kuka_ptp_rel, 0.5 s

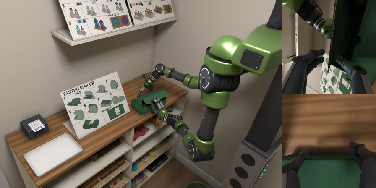R joints -15 36 56 37 -69 85, 740 -2 929, 38 0 -92, 8 -100 4, 104, tips 0 -61 146, 12 60 147, -12 60 147. L joints -31 -11 88 -78 -30 86, 568 70 975, 92 -1 39, 39 0 -92, 21, tips 0 19 145, 12 -19 147, -12 -19 147. Torso joints 702. Base. Camera -274 940 1845, 62 -55 -56, -63 -77 6

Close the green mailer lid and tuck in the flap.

R: PTP_REL {A1 -0.13, A2 -0.28, A3 0.03, A4 -0.30, A5 0.66, A6 -0.39}
R: GRIP(103.8)
L: PTP_REL {A1 0.02, A2 0.04, A3 -0.05, A4 0.05, A5 0.02, A6 -0.05}
L: GRIP(3.7)
L: SET_thumb({thumb_x 0.0, thumb_y -8.7, thumb_z 0.0})
L: SET_index({index_x 0.0, index_y 8.2, index_z 0.1})
L: SET_middle({middle_x 0.0, middle_y 9.5, middle_z 0.1})
